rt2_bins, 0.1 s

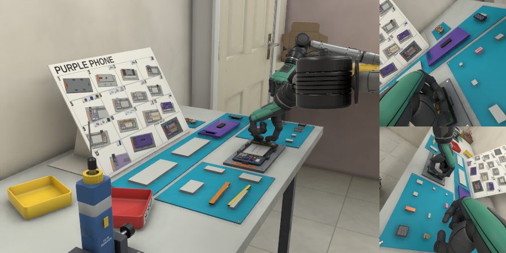R 552 -317 926, 0 -1 -100, 28 96 -1, 7, tips 17 31 106, 18 63 108, 6 43 74, -10 40 66, -22 39 60. L 542 -82 867, -2 -2 -100, -100 -1 2, 0, tips 18 -35 107, 19 -55 108, 7 -45 63, -10 -43 56, -22 -42 51. Base. Camera 216 945 1263, 46 -83 -31, -87 -49 1

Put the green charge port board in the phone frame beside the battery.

0 128 128 128 128 128 128 238 128 128 128 128 128 128 128 128 128 128 128 128 128 128 128 128 128 128 123 129 129 255 128 128 128 128 128 128 128 128 128 128 128 128 128 128 128 128 128 128
